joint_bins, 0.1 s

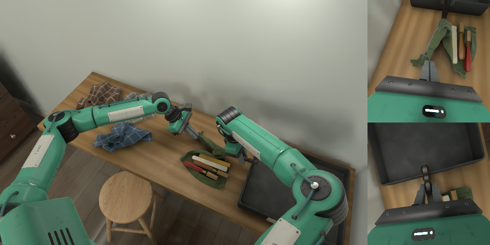R joints 109 20 -122 83 -81 90 -30, 654 -190 66, -3 -42 -91, -100 7 0, 18. L joints 74 31 -76 84 101 -58 -47, 681 27 44, 8 -68 -73, -100 -2 -9, 2. Torso joints 576. Base. Camera 133 -191 927, 53 26 -80, 44 -90 0

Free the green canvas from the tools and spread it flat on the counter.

128 128 128 128 128 128 128 0 128 129 128 128 128 128 128 0 128 128 128 128
